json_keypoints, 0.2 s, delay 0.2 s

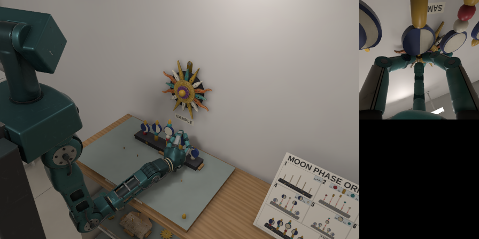R 599 -107 156, 92 26 27, -37 80 47, 11, tips 0 -16 152, 13 8 152, -9 5 150. Base. Camera -302 -552 952, 72 37 -58, 50 -86 8
{"arm": {"points": [488.2, -138.9, 122.8, 604.8, -119.4, 148.4, 593.5, -94.9, 162.8], "thumb": [0.0, -15.5, 151.8], "index": [13.0, 7.5, 152.3], "middle": [-8.7, 5.0, 149.7]}, "base": [0.0, 0.0, 0.000]}

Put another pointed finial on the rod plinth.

{"arm": {"points": [488.1, -139.0, 121.0, 602.8, -115.2, 149.1, 595.4, -99.2, 158.5], "thumb": [0.0, -11.5, 150.1], "index": [8.4, 2.5, 149.6], "middle": [-8.1, 4.3, 149.1]}}
